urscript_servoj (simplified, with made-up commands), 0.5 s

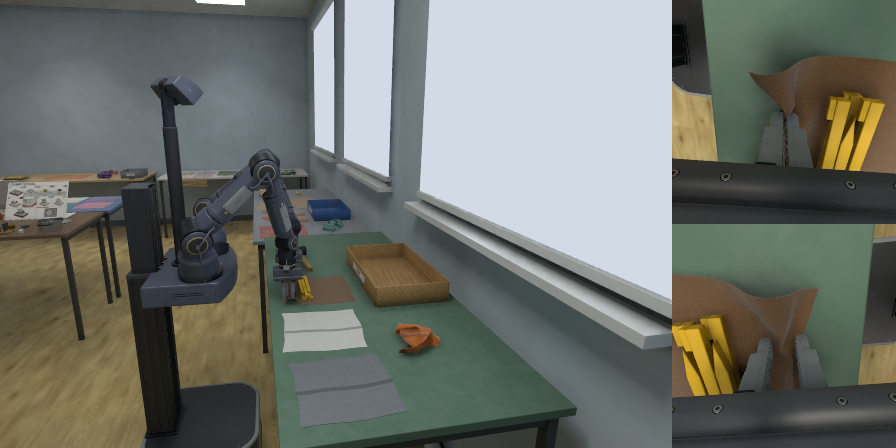R joints -15 49 -7 119 -43 22 -39, 381 -126 13, 0 0 -100, -100 0 0, 22. L joints -21 55 5 106 -35 38 -33, 386 17 33, -9 0 -100, 100 2 -9, 2. Torso joints 594. Base. Camera 312 -1622 688, 17 95 -25, 99 -17 0
right: servoj([-0.2599, 0.8514, -0.1195, 2.0704, -0.7501, 0.3783, -0.6756])
right: rq_move(204)
left: servoj([-0.3622, 0.9605, 0.0938, 1.8480, -0.6036, 0.6617, -0.5744])
left: rq_move(250)
set_torso([0.594])
set_base([0.000, 0.000, 0.0000])

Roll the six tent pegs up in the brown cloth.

right: servoj([-0.2504, 0.8595, -0.1104, 2.0524, -0.7452, 0.3900, -0.6849])
right: rq_move(222)
left: servoj([-0.3621, 0.9600, 0.0942, 1.8477, -0.6031, 0.6628, -0.5748])
left: rq_move(242)
set_base([0.000, 0.000, -0.0001])
